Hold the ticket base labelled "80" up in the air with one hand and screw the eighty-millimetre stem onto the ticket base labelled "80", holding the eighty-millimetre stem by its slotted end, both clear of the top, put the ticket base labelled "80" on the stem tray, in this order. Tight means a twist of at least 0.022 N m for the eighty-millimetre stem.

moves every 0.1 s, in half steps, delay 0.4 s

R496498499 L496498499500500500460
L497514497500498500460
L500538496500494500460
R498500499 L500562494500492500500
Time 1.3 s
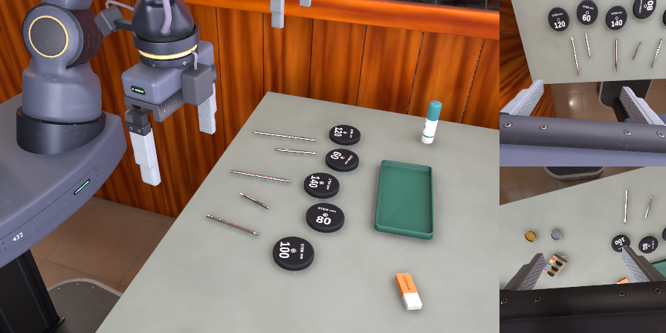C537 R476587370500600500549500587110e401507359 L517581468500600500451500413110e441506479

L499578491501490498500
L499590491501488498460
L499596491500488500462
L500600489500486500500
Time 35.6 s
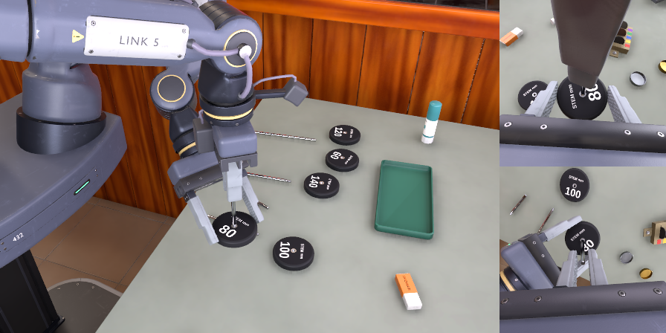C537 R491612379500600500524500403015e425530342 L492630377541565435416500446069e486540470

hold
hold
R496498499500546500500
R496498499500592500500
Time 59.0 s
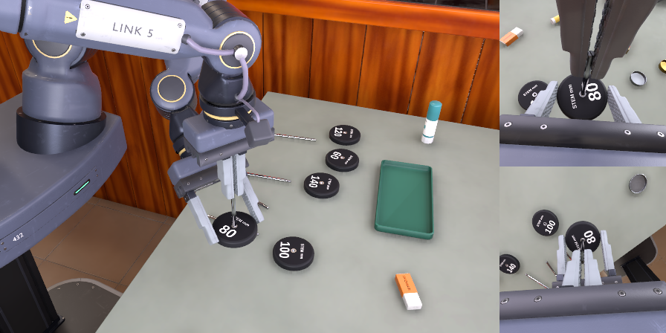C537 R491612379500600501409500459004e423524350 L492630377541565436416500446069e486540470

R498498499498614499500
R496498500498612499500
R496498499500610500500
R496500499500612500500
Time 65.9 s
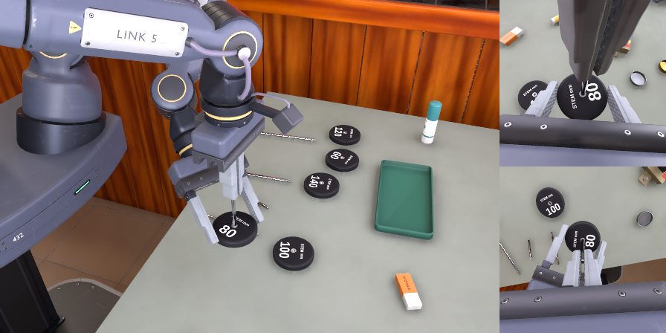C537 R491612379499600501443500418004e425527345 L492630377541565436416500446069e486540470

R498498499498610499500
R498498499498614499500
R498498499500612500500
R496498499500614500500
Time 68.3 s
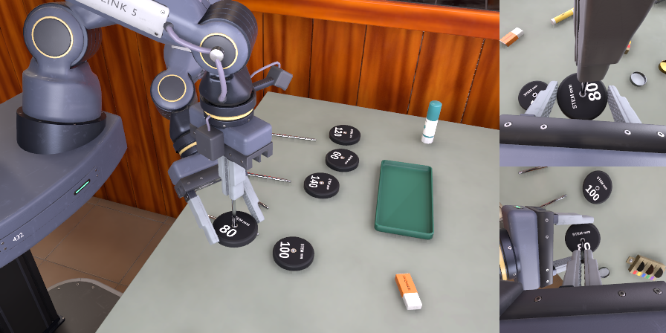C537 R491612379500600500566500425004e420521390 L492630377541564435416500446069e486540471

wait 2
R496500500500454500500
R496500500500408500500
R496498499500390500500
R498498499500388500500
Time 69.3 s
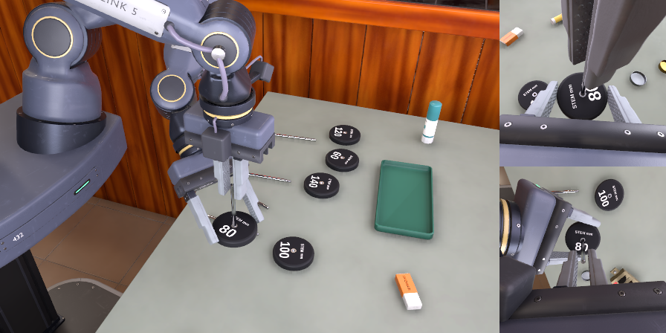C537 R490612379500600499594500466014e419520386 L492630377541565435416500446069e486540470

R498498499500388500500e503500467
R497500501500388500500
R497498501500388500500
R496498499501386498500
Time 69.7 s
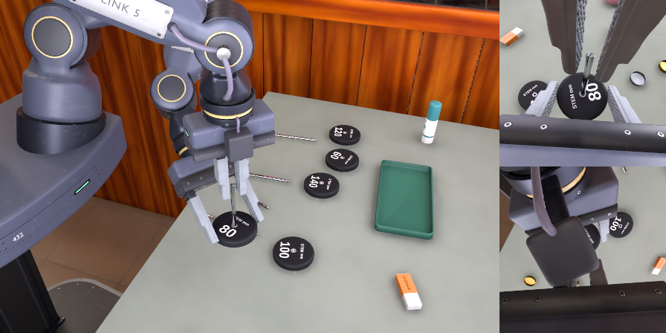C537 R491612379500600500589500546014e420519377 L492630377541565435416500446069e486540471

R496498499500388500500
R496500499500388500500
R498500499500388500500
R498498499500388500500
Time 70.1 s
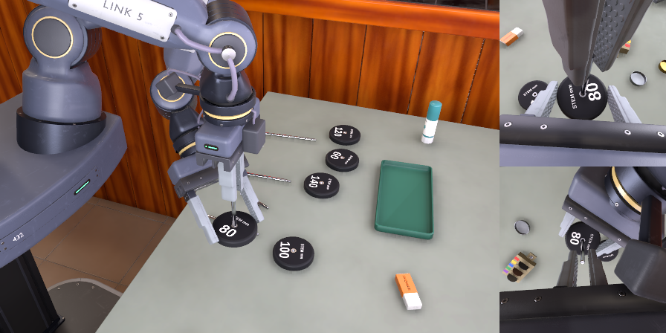C537 R491612379500600500525500597014e420519369 L492630377541565435416500446069e486540471

R498498499500388500500
R496498499500390500500
R496498500500392500500
R497498501500388500500
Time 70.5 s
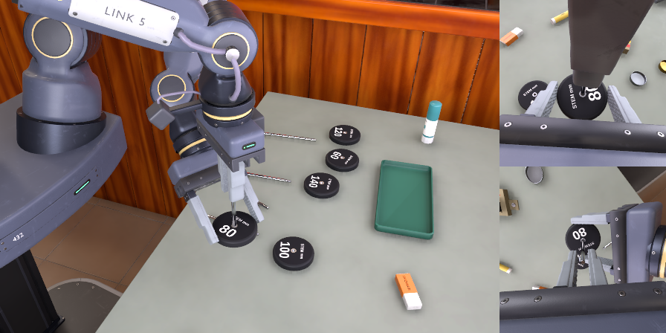C537 R491612379500600500445500583014e421520361 L492630377541565435416500446069e486540471

R498500499500388500500
R498500499500390500500e506512479
R496498499500390500500
R497498501500388500500
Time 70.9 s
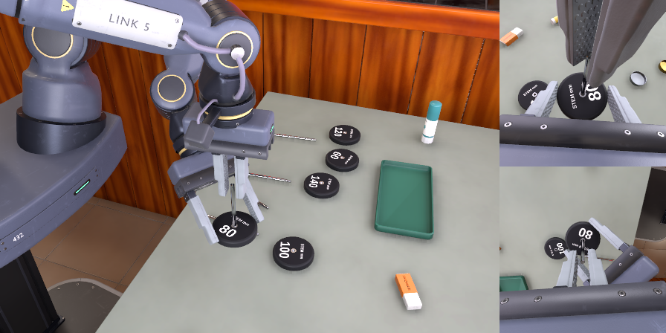C537 R490612379500600500401500515014e422522354 L492630377541565435416500446069e486540471

R498500499500390500500
R498498499500388500500
R496498499501390498500
R496500499500396500500
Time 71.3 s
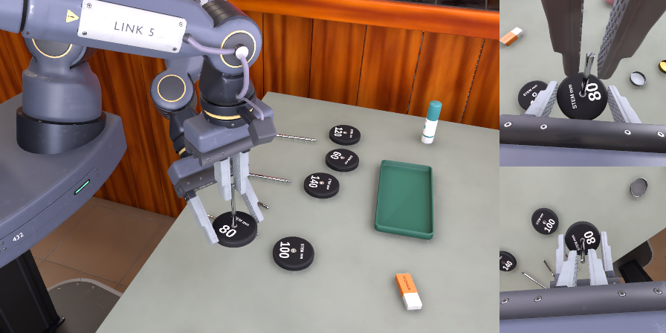C537 R491612379499600500423499436014e424525349 L492630377541565435416500446069e486540471

R498500499500436500500
R497498501500476500500
hold
R497498501500500500486
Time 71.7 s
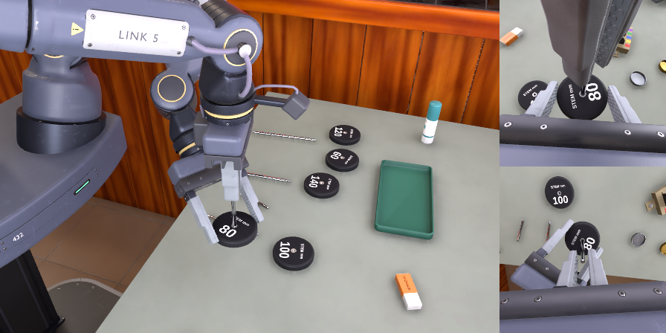C537 R491612379500600500495500400014e425528343 L492630377541565435416500446069e486540471

hold
hold
hold
hold
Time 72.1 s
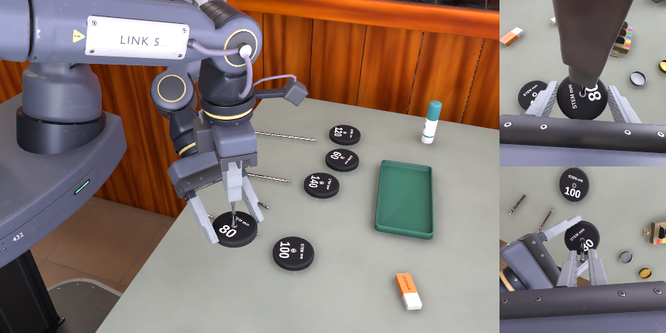C537 R491612379500600499524499403014e426530342 L492630377541565435416500446069e486540471

hold
hold
hold
R496498499500546500500
R496498499500594500500
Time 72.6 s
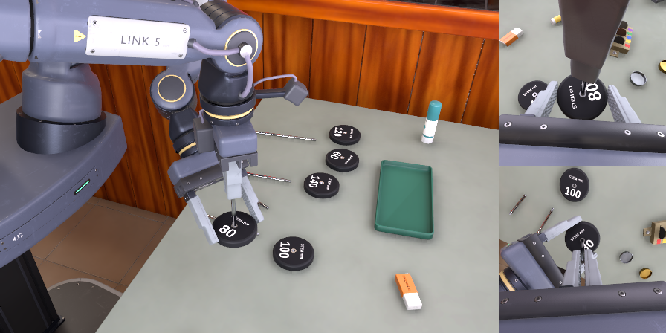C537 R491612379500600499524500403004e426530342 L492630377541565435416500446069e486540471

R498498499500612500500
R498498499500610500500
R498498499498610499500
R496498499498610499500
R496498499498612499500
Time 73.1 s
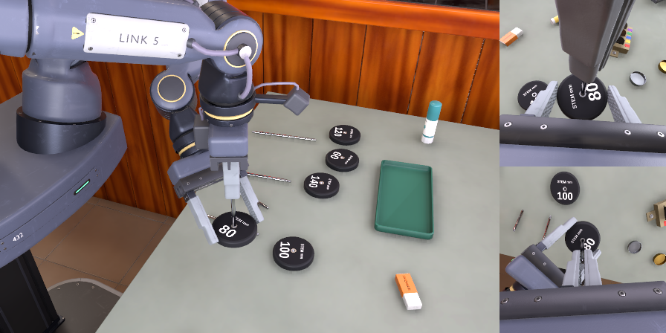C537 R491612379499600500490500401004e425528343 L492630377541565435415500447069e486540471

R498498499500614500500
R498498499500614500500
R498498499500612500500
R498498499500610500500
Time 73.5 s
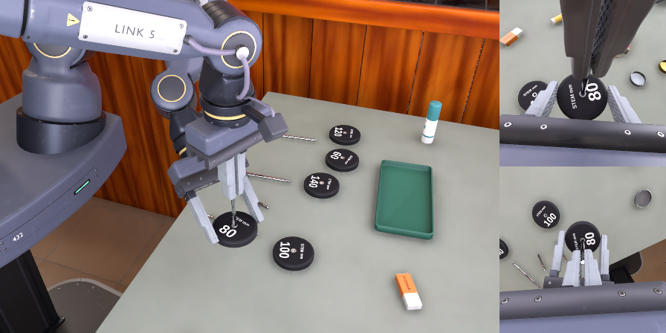C537 R491612379500600500420500439004e424525349 L492630377541565435416500447069e486540471

R496498499498610499500
R496498499498610499500
R498498499500612500500
R498498499500612500500
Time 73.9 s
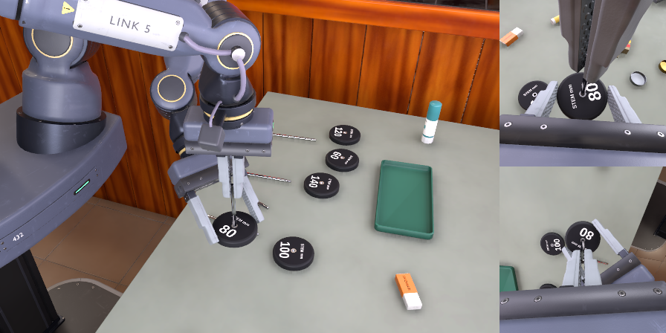C537 R491612379500600501402500520004e422522355 L492630377541565436416500446069e486540470

R498498499500612500500
R496498500500610500500
R496498499500612500500
R498498499500612500500e497500544
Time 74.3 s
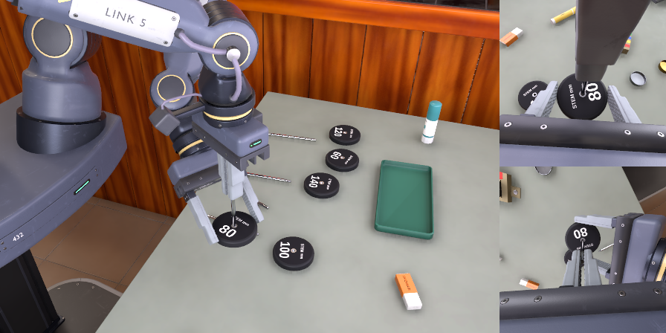C537 R491612379500600500448500586004e421520362 L492630377541565435416500446069e486540470

R498498499500612500500
R498496499498612499500
R496496499498612499500
R496498499500610500500
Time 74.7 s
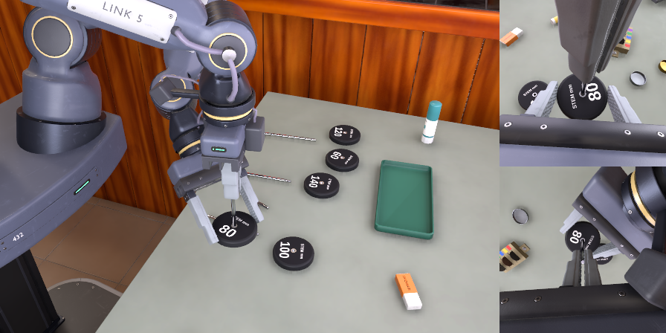C537 R491612379500600500529500596004e420518369 L492630377541565435416500447069e486540470

R496498499500612500500
R498498499498612499500
R498498499498612499500
R498498499500610500500
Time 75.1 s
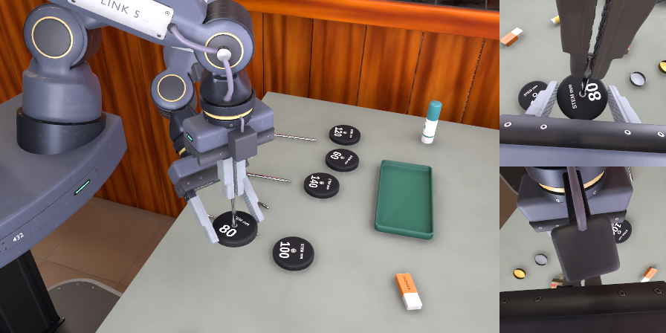C537 R491612379500600500591500542004e420519378 L492629377541564435416500446069e486540471

R496498499500602500510
R496496499498564499500
hold
hold
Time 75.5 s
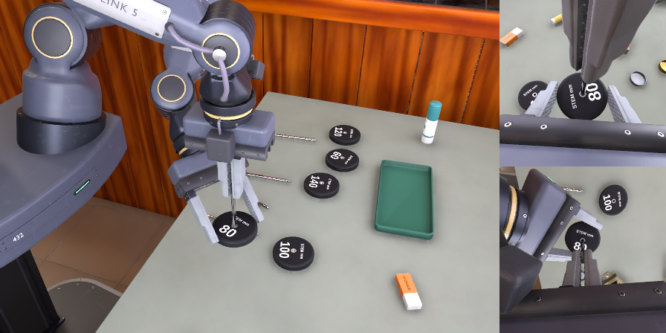C537 R491612379500600500592500460004e420520386 L492630377541564435416500446069e486540471

hold
hold
hold
hold
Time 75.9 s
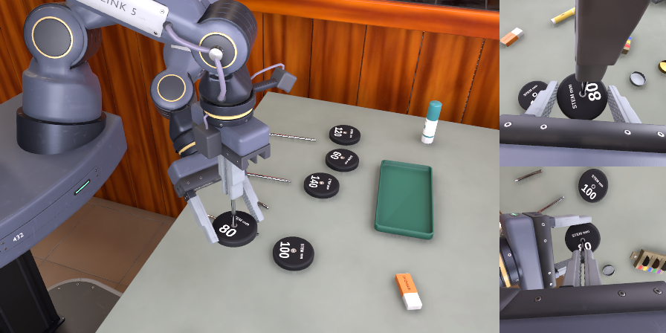C537 R491612379500600500562500422007e419522391 L492630377541564435416500446069e486540471

R498500499500454500500
R498500499500408500500
R498498499500388500500
R496498499500390500500
R496498499500388500500
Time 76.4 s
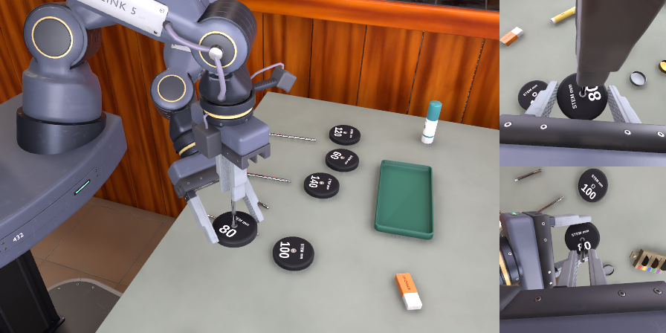C537 R491612379500600499565500424014e419522391 L492630377541565435416500446069e486540470

R498498499502386501500
R498498499502388501500e503498465
R498498499500388500500
R496498500500386500500
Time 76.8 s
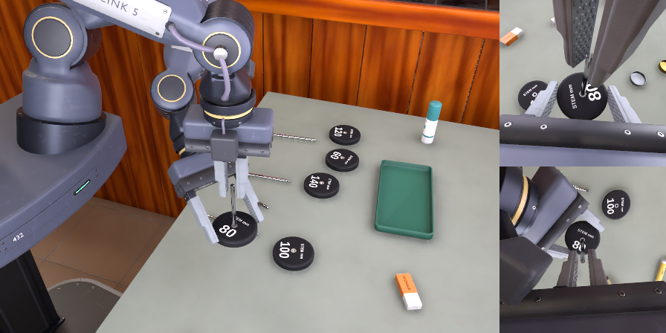C537 R491612379500600499600500495014e419520383 L492630377541565435416500446069e486540470

R496498500500388500500
R496498499500390500500
R498498499500390500500
R498500499500388500500
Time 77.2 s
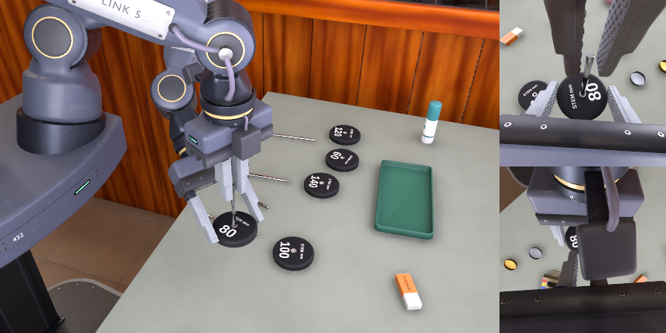C537 R491612379500600500570500572014e420519376 L492630377541565435416500446069e486540471

R498500499502390501500
R496498499500390500500
R496498499500388500500
R496498500500388500500
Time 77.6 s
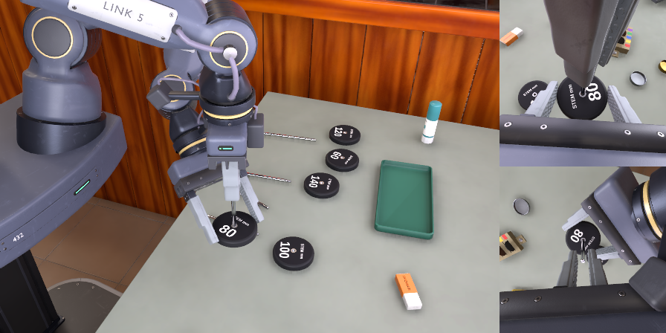C537 R491612379500600500493500600014e421519367 L492630377541565435416500446069e486540471

R497498501500388500500
R498498499500390500500
R498500499500390500500
R498500499500388500500
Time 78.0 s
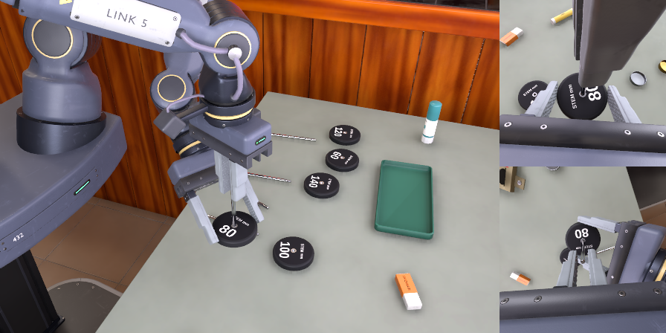C537 R491612379500600500422500562014e422520360 L492630377541565435416500446069e486540471

R496500500500388500500
R496498499502388501500
R498498499502388501500
R498498499501388498500
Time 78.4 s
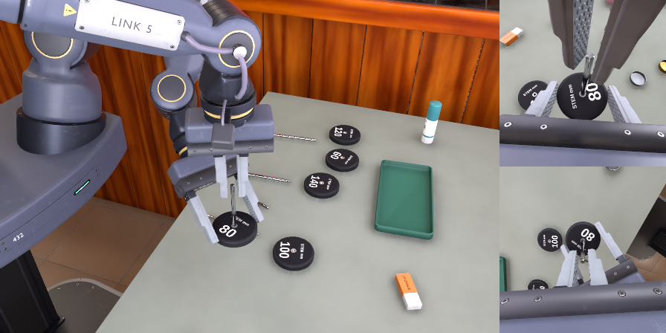C537 R491612379500600500401500484014e423523353 L492630377541565435416500446069e486540471

R497500501501386498500
R496500500500390500500
R498498499500398500500
R498498499500436500500
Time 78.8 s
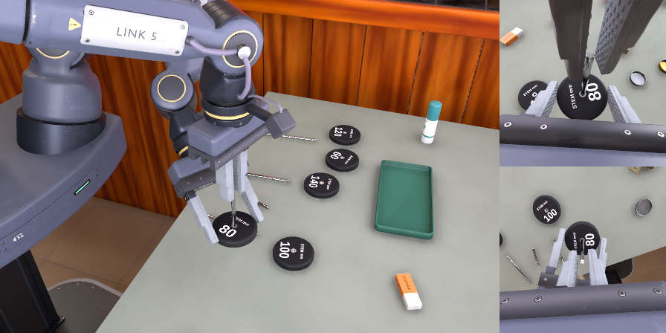C537 R491612379499600500446500416014e424526347 L492630377541565435416500446069e486540471

R498498499500474500500
hold
R497498501500500500486
hold
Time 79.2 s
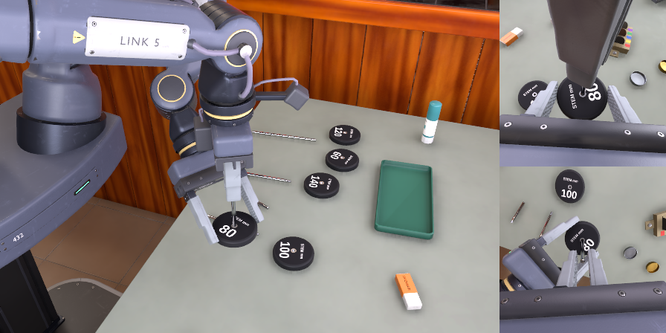C537 R491612379500600500519500402014e426530341 L492630377541565435416500446069e486540471

hold
R496500499
hold
hold
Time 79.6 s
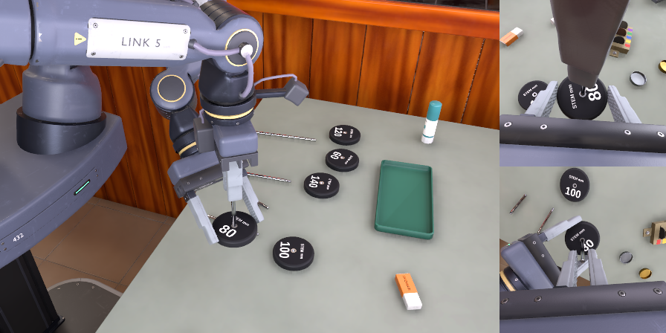C537 R491612379499600500525500403014e426531341 L492630377541565435416500446069e486540471

hold
hold
hold
hold
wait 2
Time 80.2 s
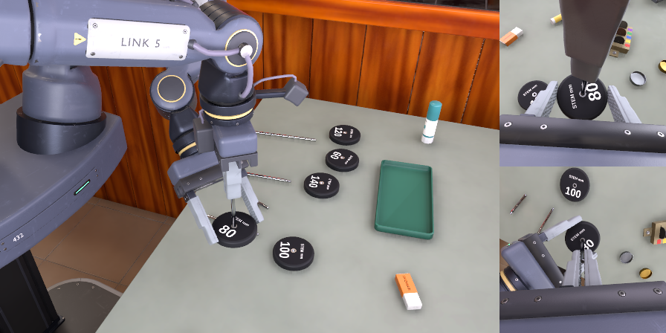C537 R491612379500600500524500403004e426531341 L492630377541565435416500447069e486540470

R496500499500548500500
R496500499500594500500
R496500500500610500500
R496498500498610499500
R496500500498610499500
R498500499500610500500e495482533
R496500499500612500500
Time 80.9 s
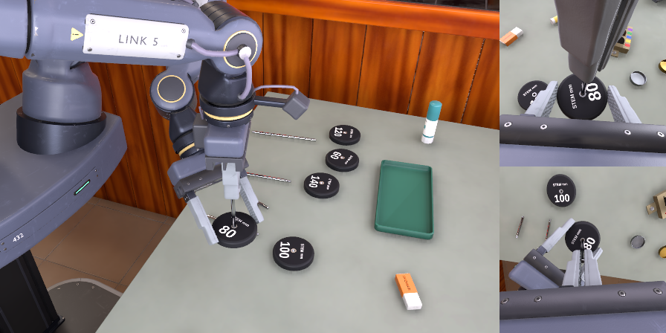C537 R491612379500600500480500402004e425529343 L492630377541565436415500447069e486540470

R496498499500614500500
R496500500499612502500
R498500499499610502500
R498500499500610500500
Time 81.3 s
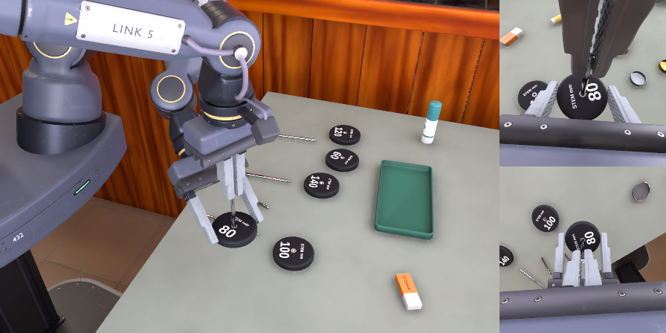C537 R491612379500600501414500448004e424525348 L492630377541565435416500447069e486540470

R496498499500612500500
R496498500500612500500
R496498500499612502500
R496500499499610502500
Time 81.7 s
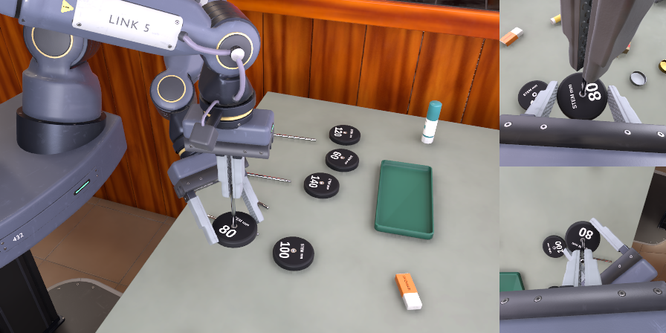C537 R491612379500600501404500529004e422522355 L492630377541565435416500446069e486540470

R498500499500610500500
R496500499500614500500
R496498499500612500500
R496498499500610500500
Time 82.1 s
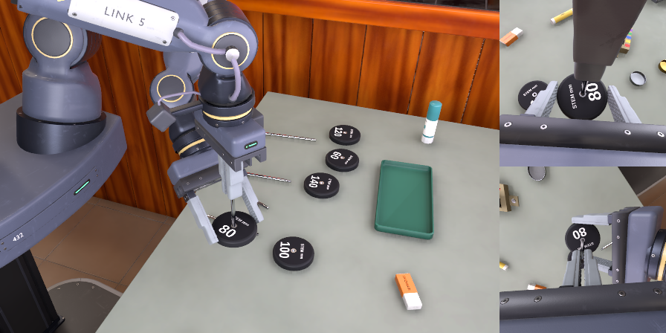C537 R490612379500600501457499590004e421519362 L492630377541565435415500447069e486540470

R498500499500610500500
R498500499500612500500
R496498499500612500500e499504545
R496498499500612500500
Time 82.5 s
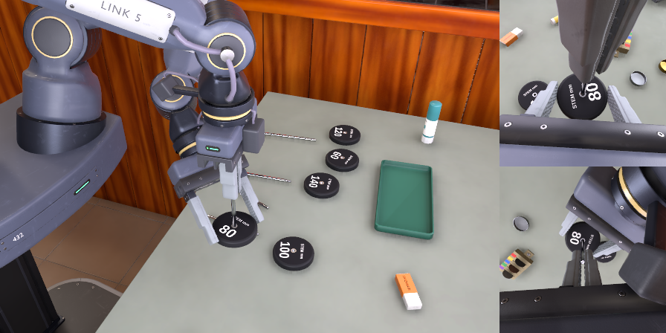C537 R490612379500600501539499592004e420518369 L492630377541565436415500447069e486540470

R496498499499612502500
R496500499499610502500
R496500499498610499500
R496498499498610499500
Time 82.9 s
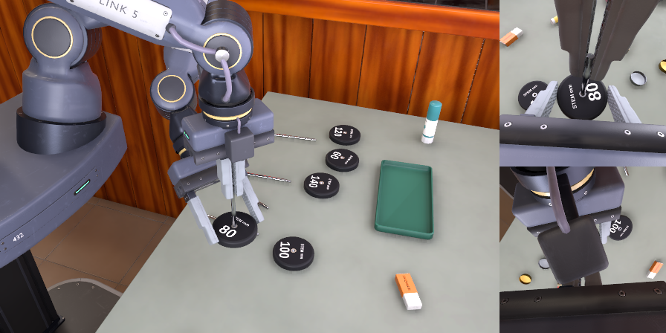C537 R490612379500600500595500533004e420518377 L492630377541565436415500447069e486540470

R496498500500602500510
R498500499500564500500
R498500499500526500500
hold
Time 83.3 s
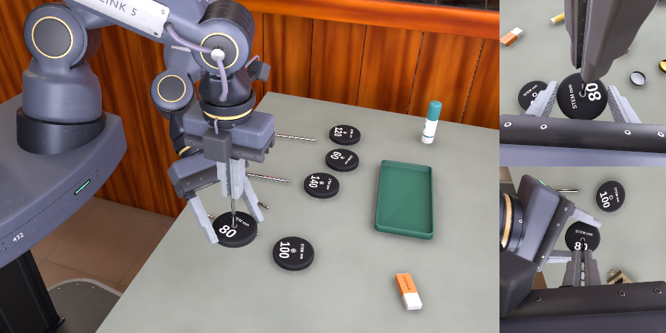C537 R490612379500600500588500452004e419520386 L492630377541565435415500447069e486540470

hold
hold
hold
hold
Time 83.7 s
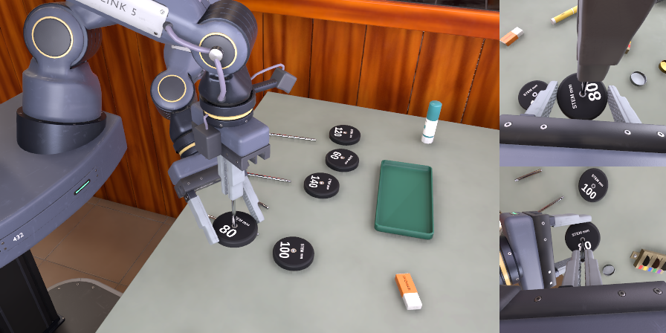C537 R490612379499600500562500421013e419522391 L492630377541565435416500446069e486540470

R497472501500498500515
R494448498
R480440481
R464448462 L500498500
R447462444 L516496509500496500500
R436476433 L536496519498490499500e497502523
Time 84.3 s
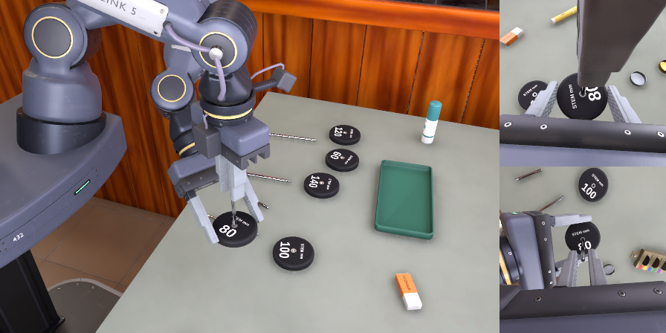C537 R490610379499600500562500422014e419521391 L492630377541565435416500446069e486540470

R432484427 L553496530499486497500e495504528
R430486427 L568498536501482498500e493500527
R433486430 L580498543500480500500
R439486437 L585496545500478500500
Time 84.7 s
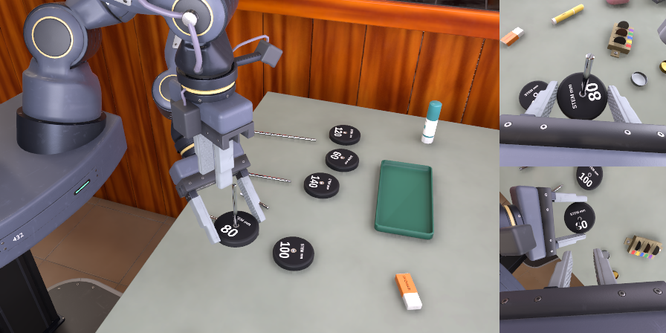C537 R484599371500600500563500422029e411514386 L493630378541565436416500446069e485539471

R445488443 L590496549501476498500
R455490452 L592496550501474498500
R473494472 L594496551498474499500e497502514
R488496491 L592496550498476499500e498504510
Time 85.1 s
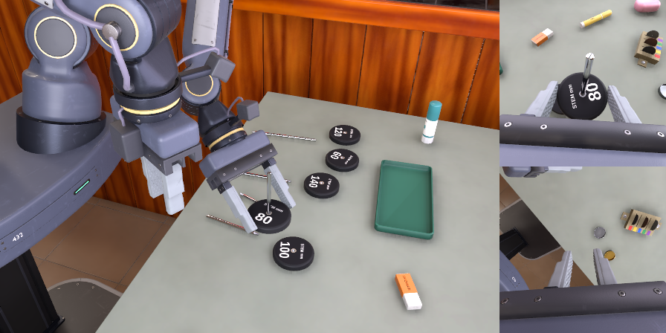C537 R470596356500600500563500422029e401506378 L508630385549564441424500436069e484539477

L589498551501478498500e501506503
L591498552501476498500e504506495
L590506549500474500500e511514494
R498500499 L586514548500476500500e517524490
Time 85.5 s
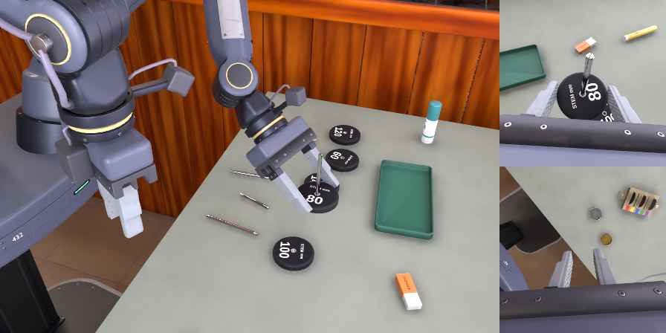C537 R461594346500600500563500422029e395503373 L528630396559564451437500422069e482538481

L581524545499478497500
L573530542499478497500
L559530535500480500500
L549526528500484500500
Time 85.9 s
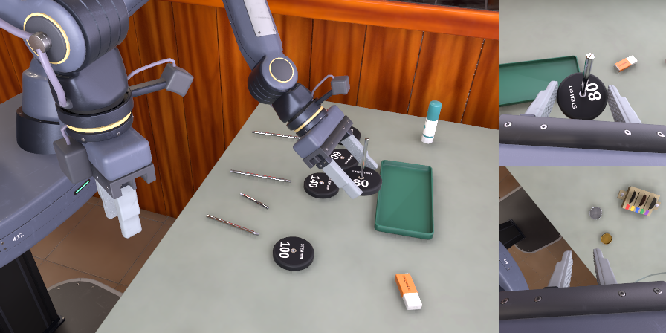C537 R461594346499600500563500422029e395503373 L548631407567564463451500413069e483540481

L540522523501488498500
L530516516501490498500
L515508510
hold
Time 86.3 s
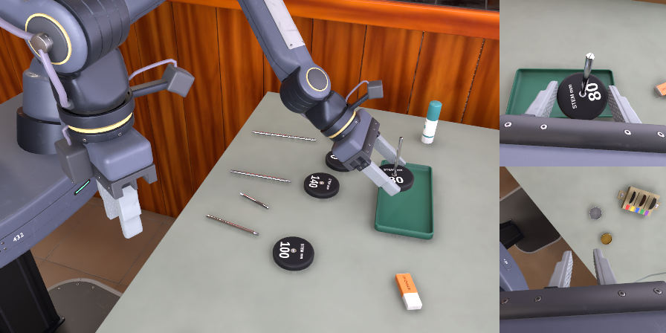C537 R461594347499600500563500422029e395503373 L565637416572564474466500406069e488547478

hold
hold
L498514499500500500500
L498530499499500502500
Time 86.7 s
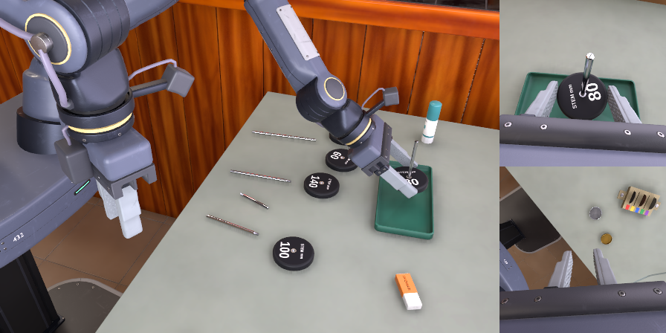C537 R461594346499600500563500422029e395503373 L572642420574564479473500404069e490551476

L498536499501500503500
L498532499501500503500e511530500
L496524499
L496518500500500500515
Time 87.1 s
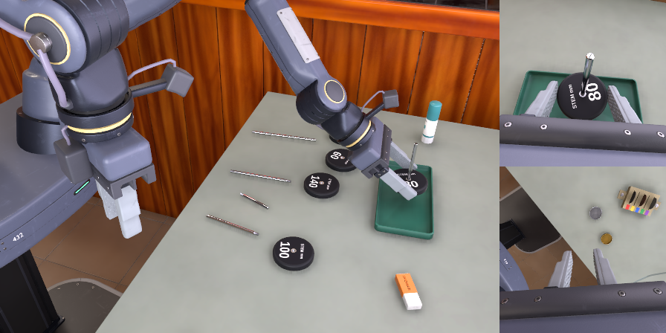C537 R461594346499600500563500422029e395503373 L572644420574564479473500404069e491552476

L497508501
hold
hold
hold
